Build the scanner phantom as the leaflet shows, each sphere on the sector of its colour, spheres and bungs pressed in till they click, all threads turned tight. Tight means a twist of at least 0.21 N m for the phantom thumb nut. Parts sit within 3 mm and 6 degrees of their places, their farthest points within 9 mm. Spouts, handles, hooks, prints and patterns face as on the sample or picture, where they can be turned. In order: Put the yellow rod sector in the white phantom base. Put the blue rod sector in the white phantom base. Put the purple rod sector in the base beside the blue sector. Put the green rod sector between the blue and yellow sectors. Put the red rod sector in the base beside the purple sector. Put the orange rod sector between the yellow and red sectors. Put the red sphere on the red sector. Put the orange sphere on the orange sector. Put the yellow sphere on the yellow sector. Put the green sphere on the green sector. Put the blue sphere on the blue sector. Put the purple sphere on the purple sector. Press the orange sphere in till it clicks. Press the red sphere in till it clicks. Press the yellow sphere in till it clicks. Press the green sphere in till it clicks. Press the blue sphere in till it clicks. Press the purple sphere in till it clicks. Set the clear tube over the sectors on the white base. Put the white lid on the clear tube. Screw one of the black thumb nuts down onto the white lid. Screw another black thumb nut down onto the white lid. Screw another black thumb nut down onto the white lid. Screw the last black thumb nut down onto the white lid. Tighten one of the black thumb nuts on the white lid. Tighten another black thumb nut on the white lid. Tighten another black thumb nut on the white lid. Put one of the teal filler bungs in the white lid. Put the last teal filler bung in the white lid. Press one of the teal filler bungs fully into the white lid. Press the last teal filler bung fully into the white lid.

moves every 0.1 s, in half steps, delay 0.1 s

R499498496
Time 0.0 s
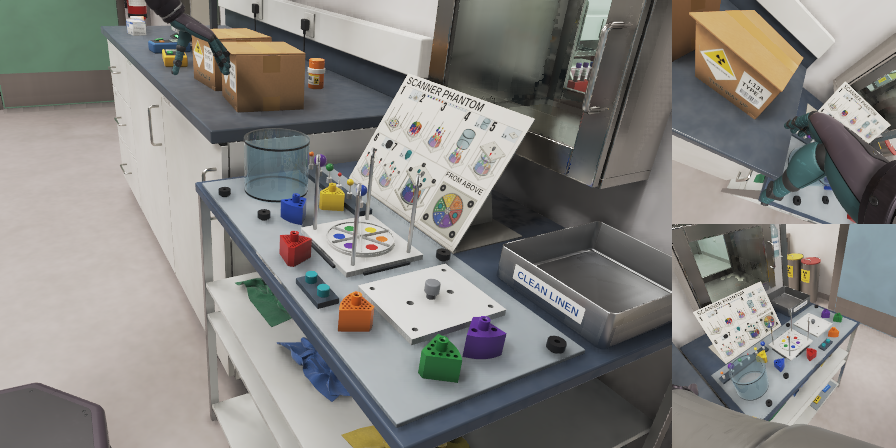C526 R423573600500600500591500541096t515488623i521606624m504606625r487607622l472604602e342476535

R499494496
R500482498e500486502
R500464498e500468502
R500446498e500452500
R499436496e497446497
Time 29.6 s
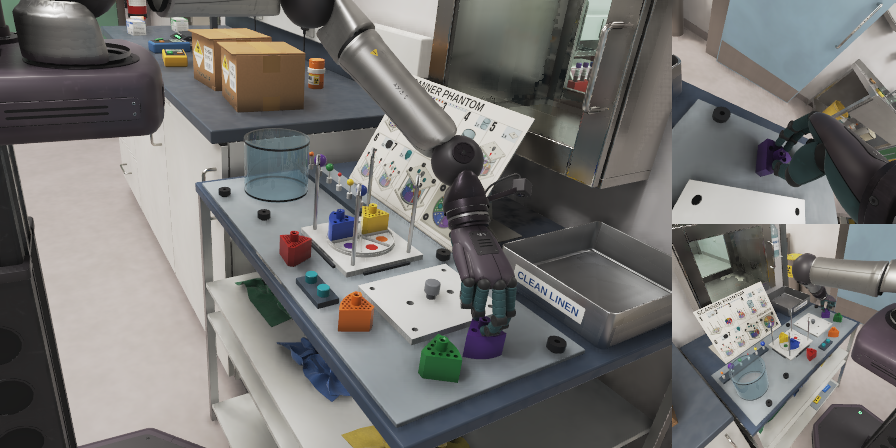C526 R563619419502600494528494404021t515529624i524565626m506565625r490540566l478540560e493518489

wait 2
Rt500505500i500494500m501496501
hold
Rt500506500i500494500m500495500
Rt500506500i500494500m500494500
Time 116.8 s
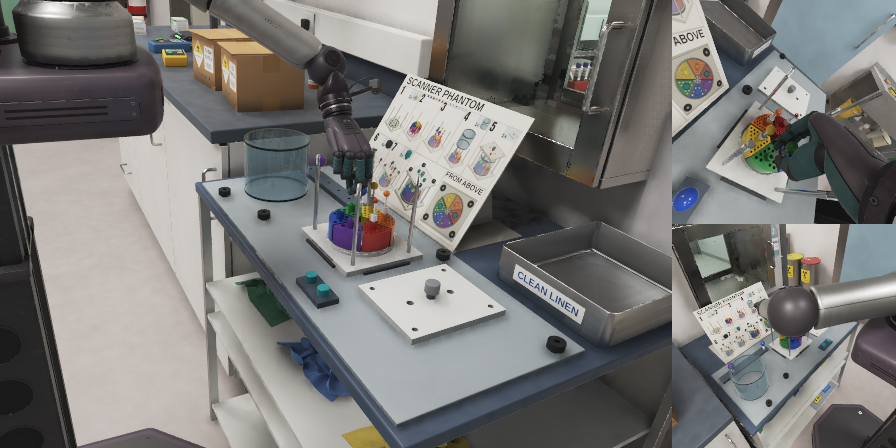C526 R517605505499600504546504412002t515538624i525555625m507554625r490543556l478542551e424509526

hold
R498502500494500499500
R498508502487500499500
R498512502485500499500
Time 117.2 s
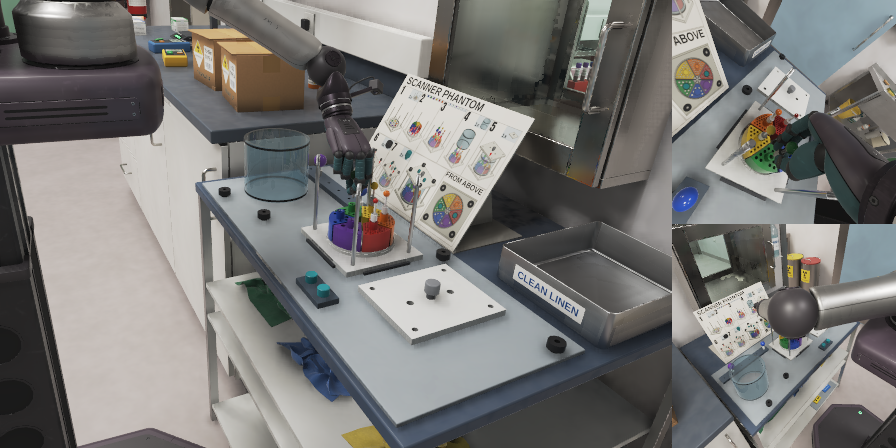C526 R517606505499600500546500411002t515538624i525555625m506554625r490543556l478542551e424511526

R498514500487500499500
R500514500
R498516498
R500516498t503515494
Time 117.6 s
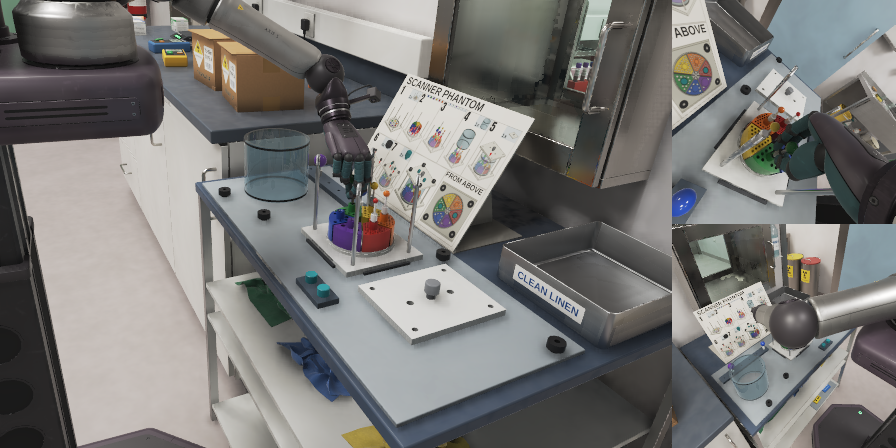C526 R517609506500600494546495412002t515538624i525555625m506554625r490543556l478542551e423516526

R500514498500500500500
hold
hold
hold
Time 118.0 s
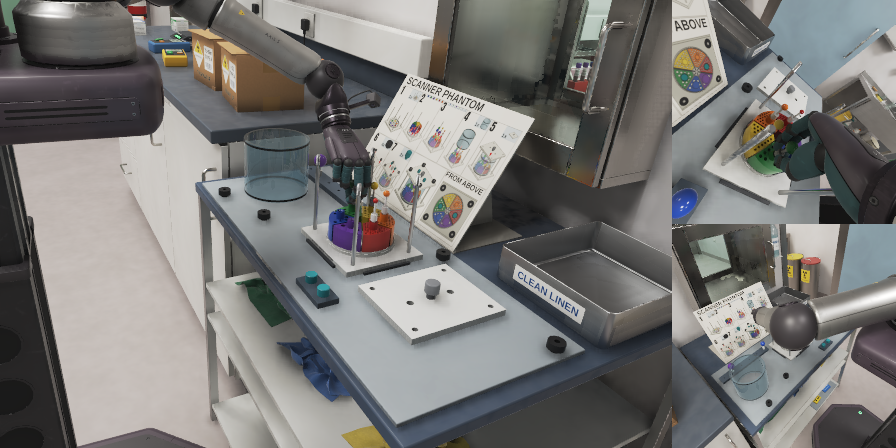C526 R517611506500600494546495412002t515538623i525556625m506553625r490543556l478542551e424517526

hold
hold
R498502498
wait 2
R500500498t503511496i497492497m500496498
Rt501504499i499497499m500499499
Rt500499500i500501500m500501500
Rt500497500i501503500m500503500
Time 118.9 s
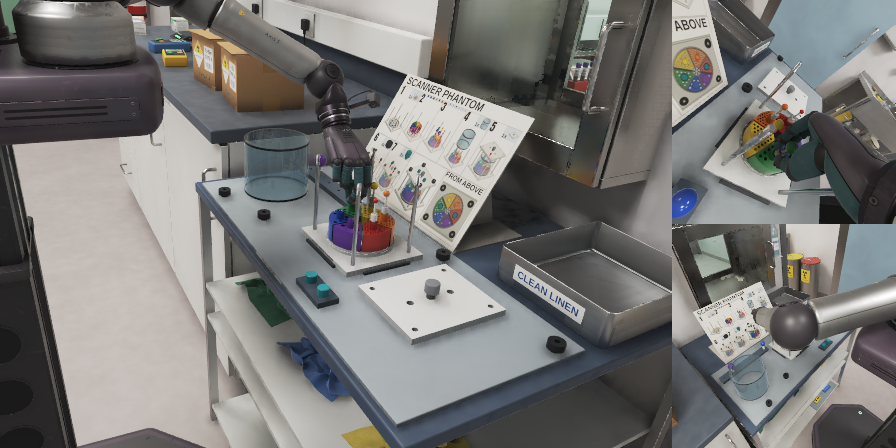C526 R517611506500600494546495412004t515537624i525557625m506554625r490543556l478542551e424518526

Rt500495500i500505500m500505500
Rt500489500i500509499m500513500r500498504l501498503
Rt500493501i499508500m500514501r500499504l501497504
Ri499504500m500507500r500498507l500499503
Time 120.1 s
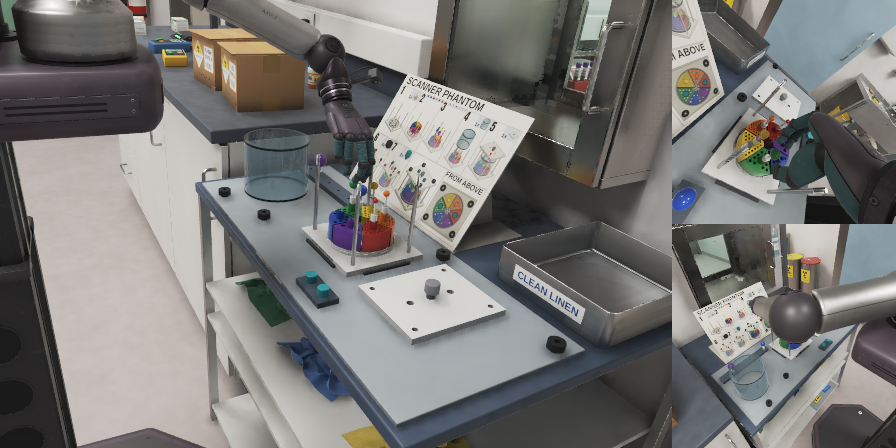C526 R517594507500600494548495412031t515524624i523570625m506570625r490540566l479538559e421507526

R520418580500472498500e481468496
R525448603501462496500
R529484612501460496500
R526514607501462496500
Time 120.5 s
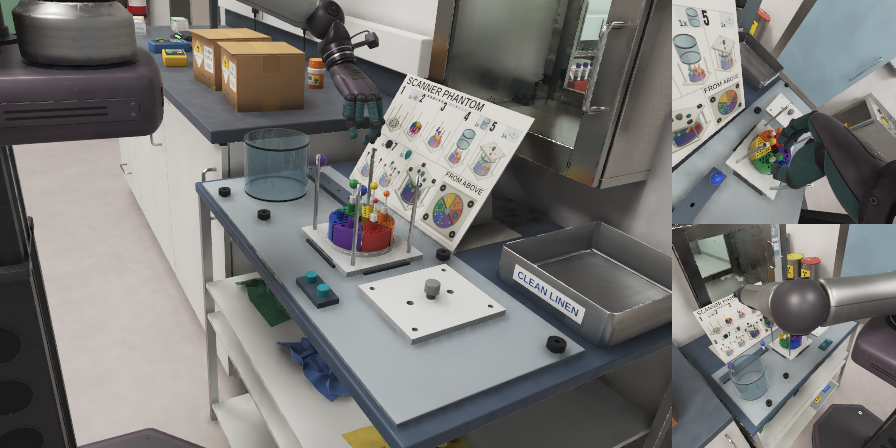C526 R521583524503600495565494424031t515524624i523570625m506570625r490540566l478538559e418503526

R519558574502472498500
R508596537
R502616510
R500612500e516580498
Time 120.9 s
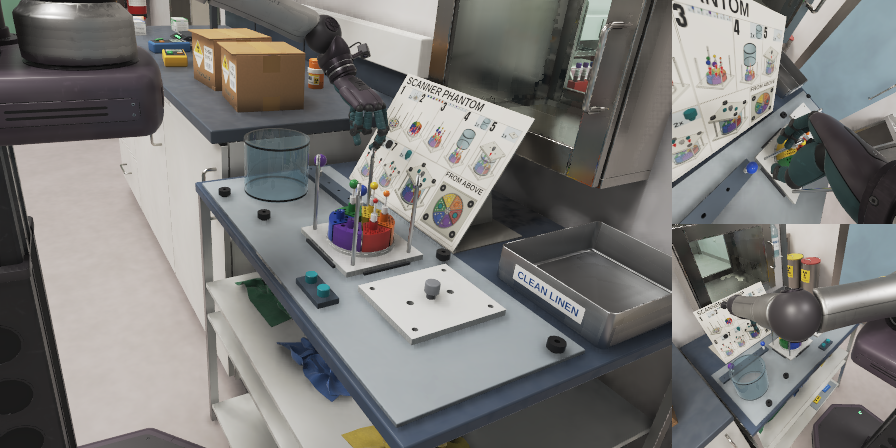C526 R524597534504600495573494432031t515524624i523570625m506570625r490540566l478538559e422512526

R499590496e514564497
R497564497e509544496
R497534497e503526497
Re504510499
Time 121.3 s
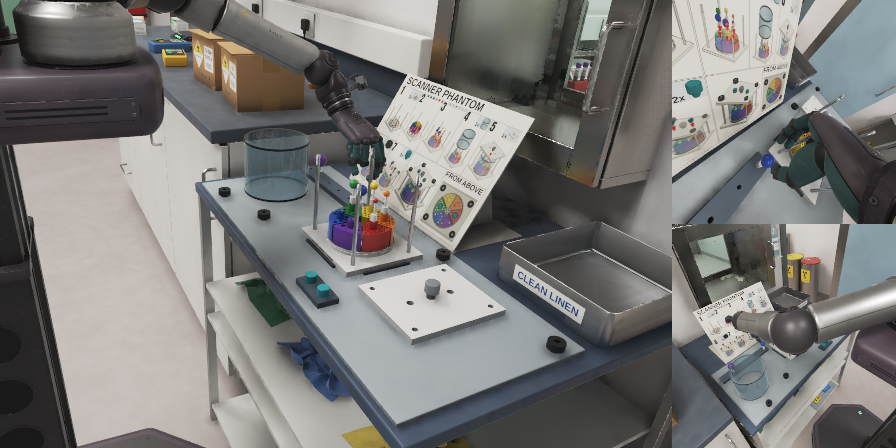C526 R523610534504600496573494432031t515524624i523570625m506570625r490540566l478538559e424521526

hold
R500498498
hold
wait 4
R498514500
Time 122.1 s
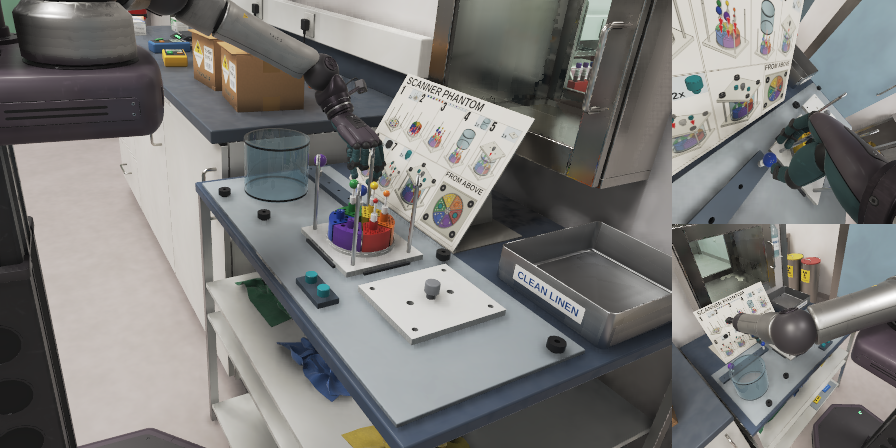C526 R523611534505600496573494432031t515524624i523570625m506570625r490540566l478538559e424521526

R497530503
R496540501
R498536498
R498522498
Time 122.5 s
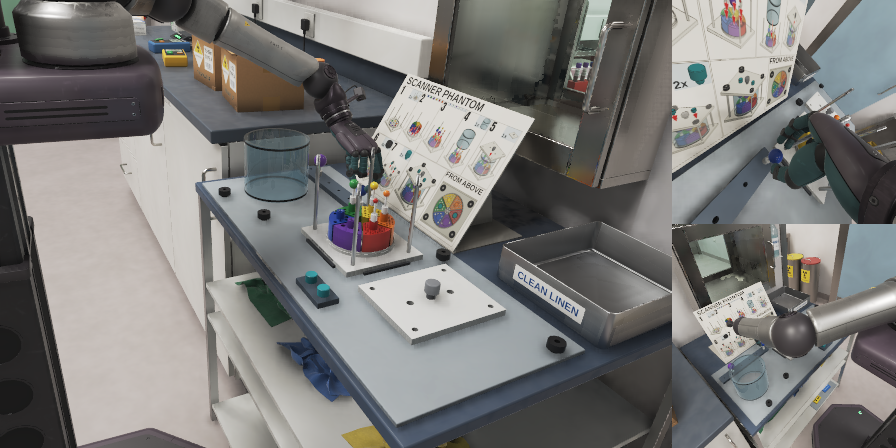C526 R523617535505600496573494432031t515524624i523570625m506570625r490540566l478538559e425525525

R498510498
hold
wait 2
Rt500505500i500496500m500495500
hold
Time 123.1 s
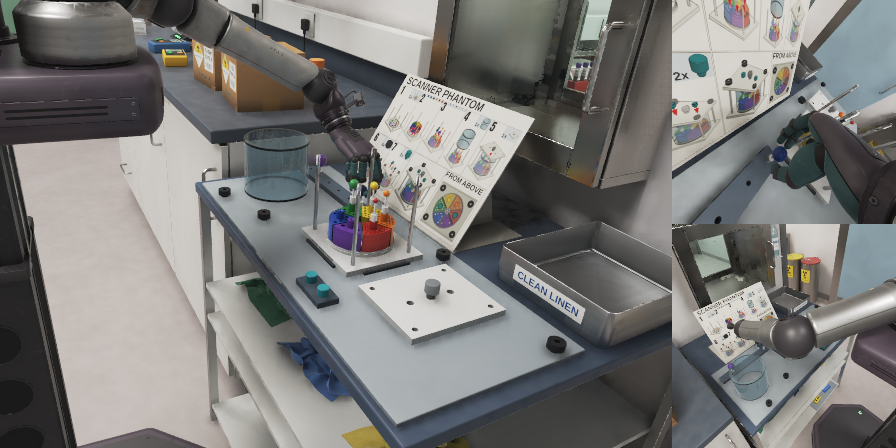C526 R523618535505600496573494432031t515524624i523569625m506569625r490540566l478538559e425526525

Rt500505500i500496500m500495500
Rt500504500i500496500m500495500
Rt500499500i500496500m500495500
Rt500502499i500499500m500499499
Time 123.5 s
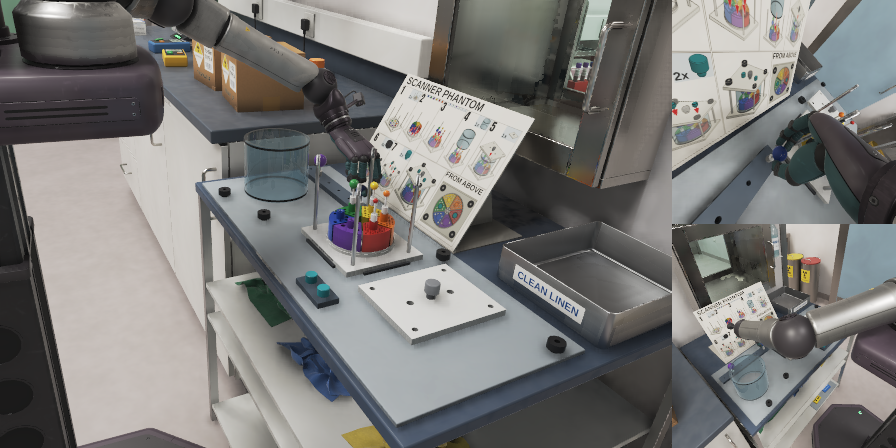C526 R523618535505600496573494432021t515528625i524565625m506563626r490540566l478538559e425526525

Rt501510497i500498499m500497498r500500498l500501499
Rt502518495i499496498m500495497r500500497l501501497
R499486496t502518495i499493498m500493497r500500497
R499466496i499492498m500492497r500500497l501501497
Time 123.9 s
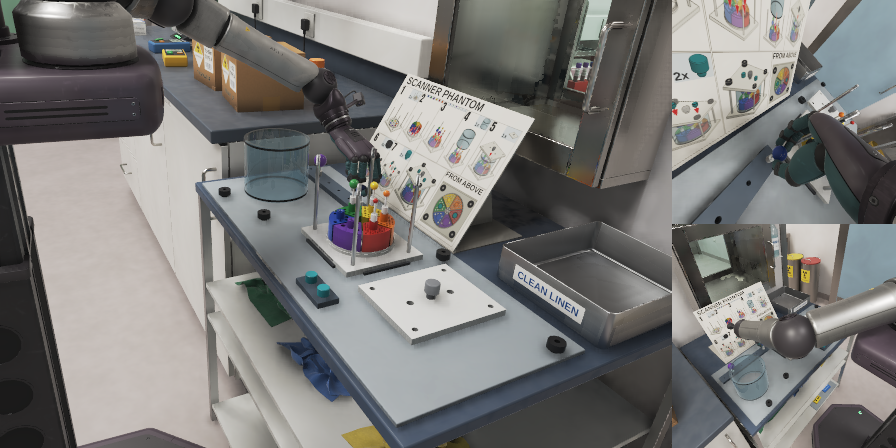C526 R523618535504600496573494432019t515531624i524565625m506563625r490540564l479539557e425526525

R500436498t501515496r500500497
R500408498500502500500r500500497l500500498e483446506
R500386498500504500500r500500497l500500498e479436505
R500374498500506500500
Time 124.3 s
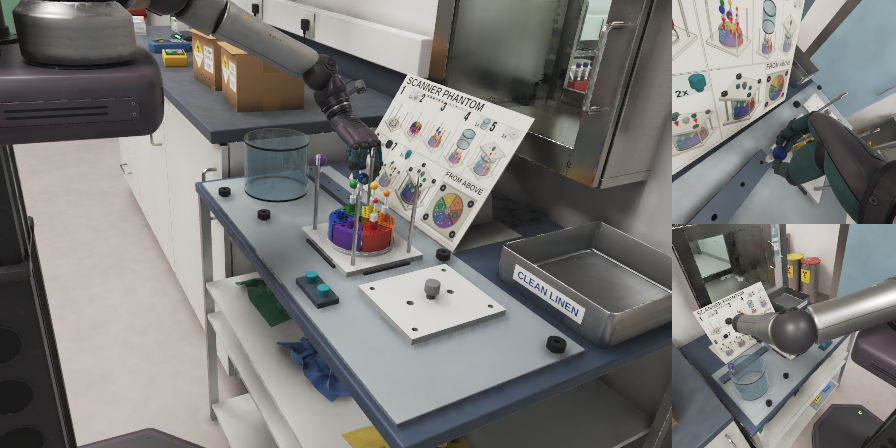C526 R523606535505600496573494432018t515531624i524564625m507563625r490540560l479540554e423517526

R496370493500506500500t501515495r500501497l500501498
R494370483500506500500
R487390458500508500500
R476422428500510500500r500501499l500501499
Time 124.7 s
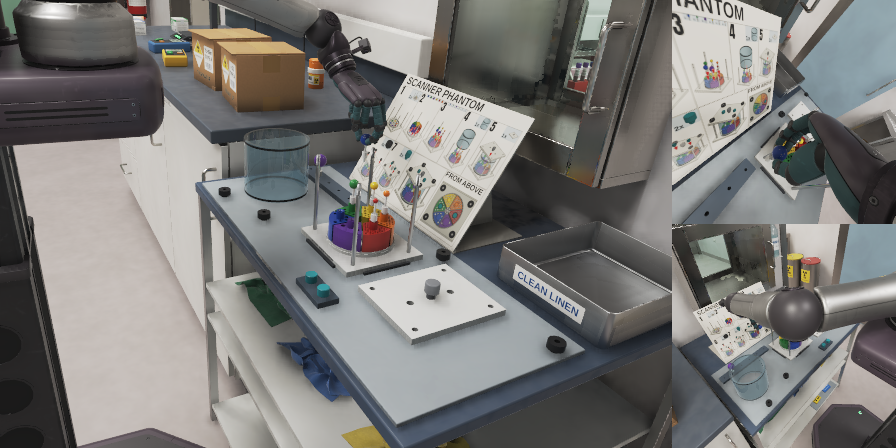C526 R523584533505600496570494429018t515531624i524564625m507563625r490541557l478541552e419502526

R470464400500510500500e459462493
R465506387500508500500e458484495
R462538386500508500500r500501499
R462554386500506500500
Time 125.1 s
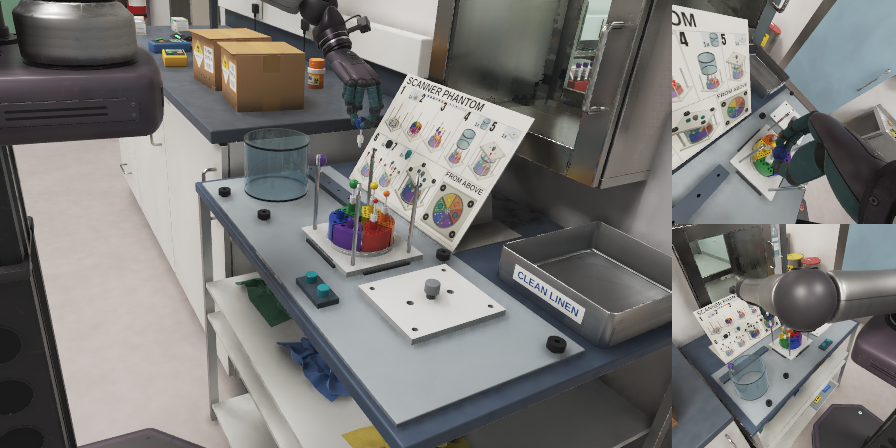C526 R517578516504600496566494425018t515531624i524564625m507563625r490542557l478542551e412497524

R466562395500506498500
R472570412500506498500
R480570437500506500500
R488560464
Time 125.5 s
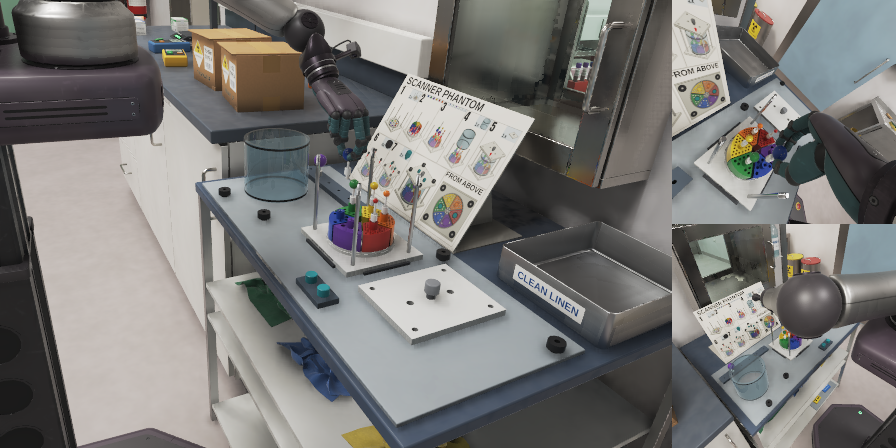C526 R512590499505600496564494423018t515531624i524564625m507563625r490543556l478542551e412500525

R494542483
hold
hold
hold
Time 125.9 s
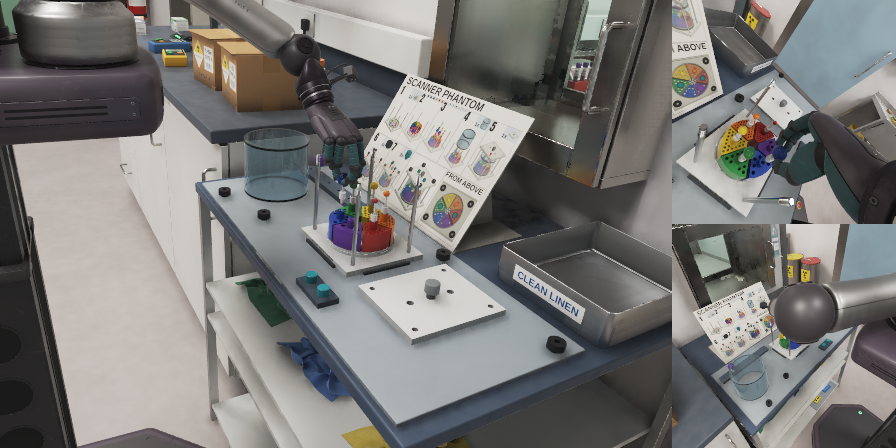C526 R511597496504600496563494422018t515531624i524564625m507563625r490543556l478542551e413503525

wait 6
R498508498499500496500
R496516499
R494522499497500497500
R496520499
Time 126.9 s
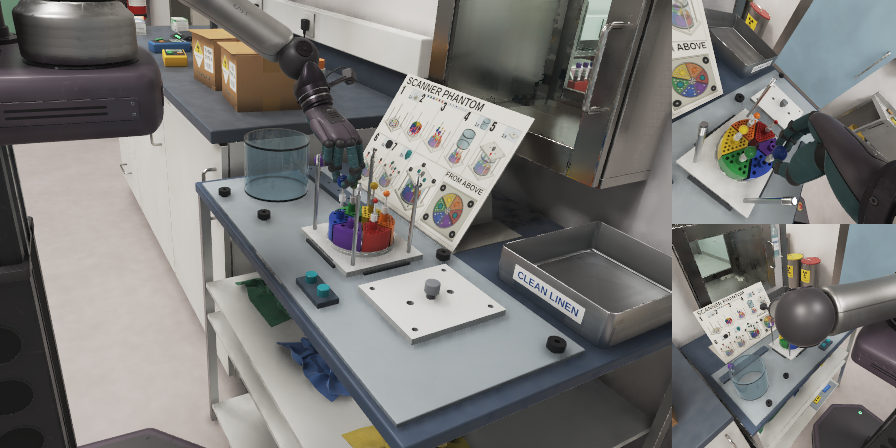C526 R511599496506600495563493422018t515531624i524564625m507563625r490543556l478542551e412506526

R498520498
R500516498
R500510498
hold
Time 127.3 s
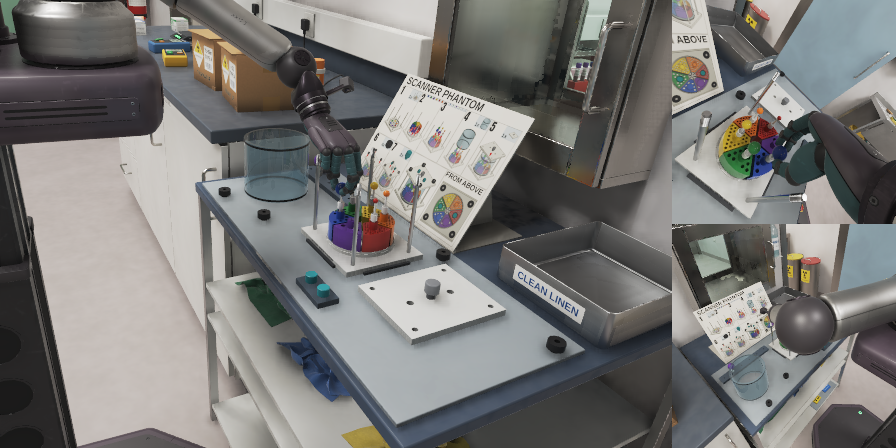C526 R511603496506600495562492422018t515531624i524564625m507563625r490543556l478542551e412509526

hold
Rt501511497i499494498m499494498
Rt500504499i500498499m500498499
Rt500499500i500501500m500501500
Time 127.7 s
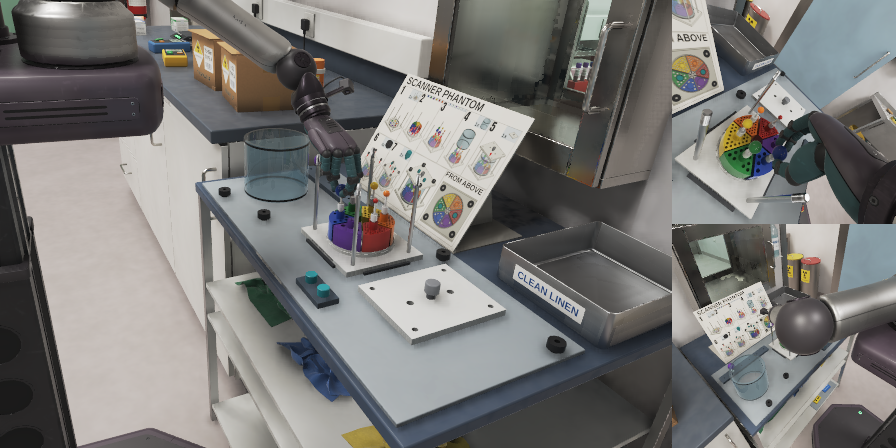C526 R510603496506600495562492422018t515531624i524565625m506563625r490543556l478542551e412509526

Rt500497500i500503500m500503500
Rt500495500i500505500m500505500
hold
Ri500502500m500503500r500499502l500499502
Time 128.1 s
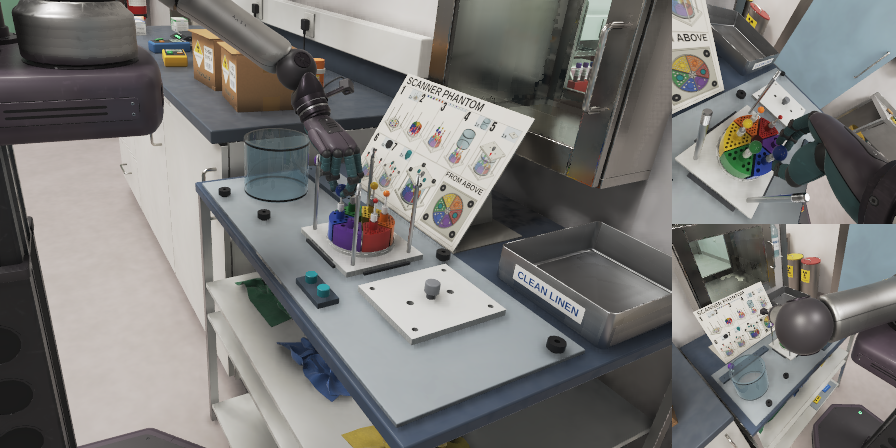C526 R510603497506600495562492422027t515526624i524569625m506568625r490543556l478542551e412509526

Rr500499504l501498503
Rt500499500m500501500r500497505l501498505
Rr500499506l500499503
hold
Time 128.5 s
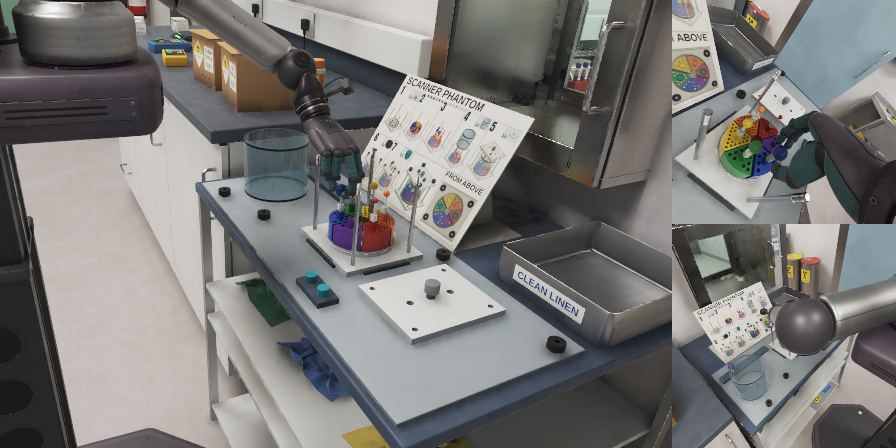C526 R510603496506600495562492422030t515525624i524570625m506570625r490540561l479540555e412509526

Ri499500500r500501503l500500502
Rr500500502
hold
Rr500499501l500500502
hold
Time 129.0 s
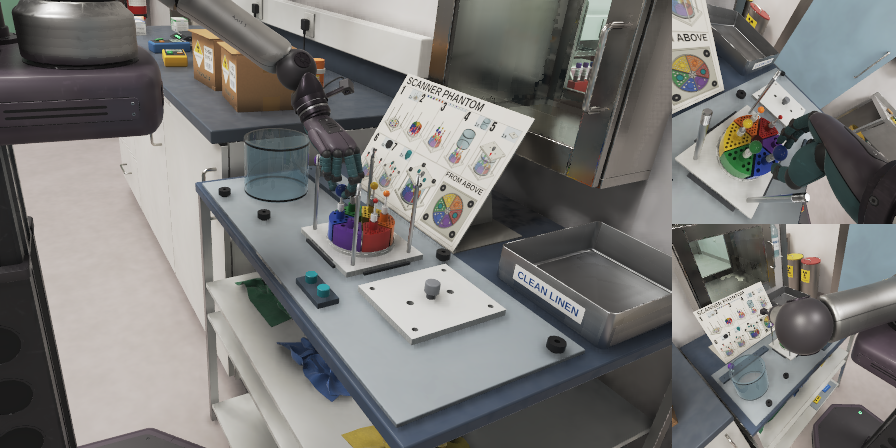C526 R510603496506600495562492422031t515524624i523570625m506570625r490540566l478539559e412509526

R499496496t500496500i500503500m500503500
R499478496l501500501
R498458500500496500500
R496442519500492500500m500501500
R494440544500486500500e470466492
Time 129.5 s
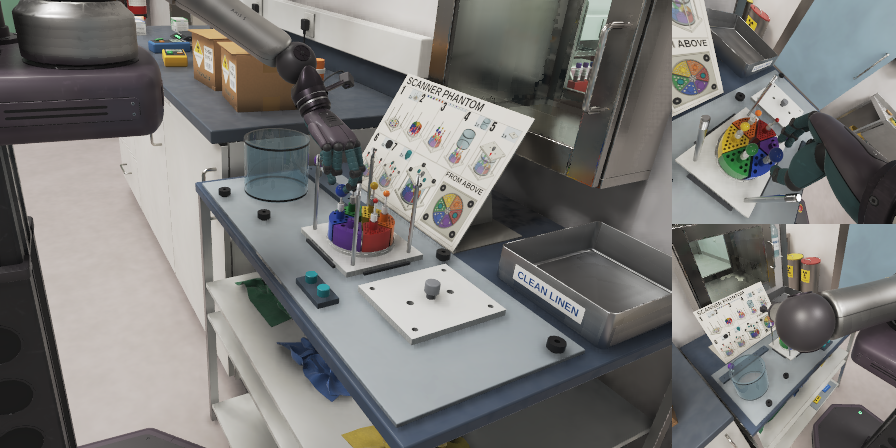C526 R510597497506600495564492424037t515521624i523573625m506573625r490540566l479539560e410504525

R490458576500482500500e459484493
R488476603500480500500e462504494
R485490618500480502500e470512496
R484494622500480502500e475518497
